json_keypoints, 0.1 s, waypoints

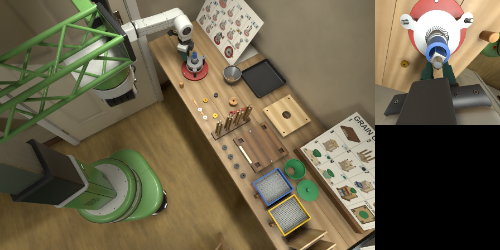R 764 228 92, 0 0 -100, -85 -53 0, 25. Base. Camera 295 -491 1203, 19 32 -93, 80 -60 -4
{"arm": {"points": [763.8, 227.4, 211.5, 782.6, 239.8, 91.5, 744.4, 215.9, 91.5]}, "base": [0.0, 0.0, 0.000]}

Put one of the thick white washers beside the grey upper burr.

{"arm": {"points": [763.5, 227.5, 211.8, 786.2, 242.1, 91.8, 740.5, 213.6, 91.8]}, "base": [0.0, 0.3, 0.001]}
